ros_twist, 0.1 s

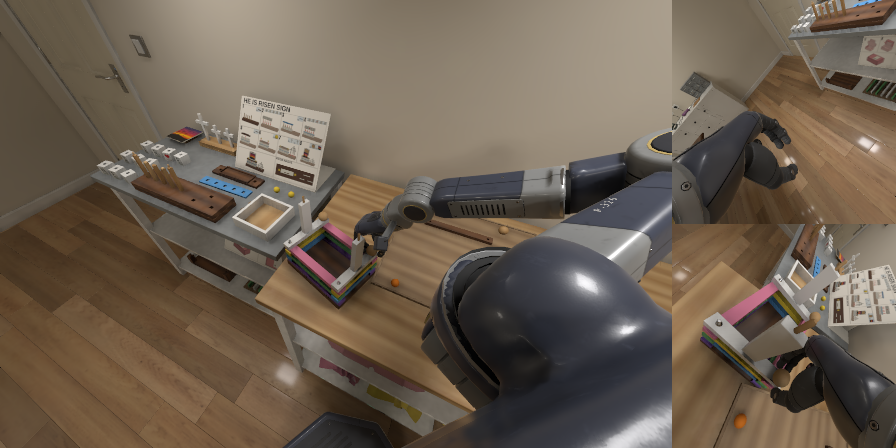R 385 -359 122, -11 -15 -98, 94 31 -15, 30, tips 15 24 125, 24 69 125, 7 70 126, -10 40 66, -21 39 60. L 386 410 251, 0 0 -100, -99 -17 0, 32, tips 15 -23 124, 23 -70 125, 7 -70 125, -10 -40 66, -22 -39 59. Base. Head -34 46. Camera 98 -45 652, 57 -39 -72, -56 -83 0

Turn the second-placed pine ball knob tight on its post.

right_twist: {linear: {x: 0.003, y: 0.004, z: -0.005}, angular: {x: 0.18, y: 0.11, z: 1.11}}
right_gripper: {position: 0.030}
right_thumb: {thumb_x: 0.000, thumb_y: 0.000, thumb_z: 0.000}
right_index: {index_x: 0.000, index_y: 0.000, index_z: 0.000}
right_middle: {middle_x: 0.000, middle_y: 0.000, middle_z: 0.000}
right_ring: {ring_x: 0.000, ring_y: 0.000, ring_z: 0.000}
right_little: {little_x: 0.000, little_y: 0.000, little_z: 0.000}
left_twist: {linear: {x: 0.000, y: 0.000, z: 0.000}, angular: {x: 0.00, y: 0.00, z: 0.00}}
left_gripper: {position: 0.032}
left_thumb: {thumb_x: 0.000, thumb_y: 0.000, thumb_z: 0.000}
left_index: {index_x: 0.000, index_y: 0.000, index_z: 0.000}
left_middle: {middle_x: 0.000, middle_y: 0.000, middle_z: 0.000}
left_ring: {ring_x: 0.000, ring_y: 0.000, ring_z: 0.000}
left_little: {little_x: 0.000, little_y: 0.000, little_z: 0.000}
cmd_vel: {linear: {x: 0.000, y: 0.000}, angular: {z: 0.00}}
head: {pan: 0.00, tilt: 0.00}
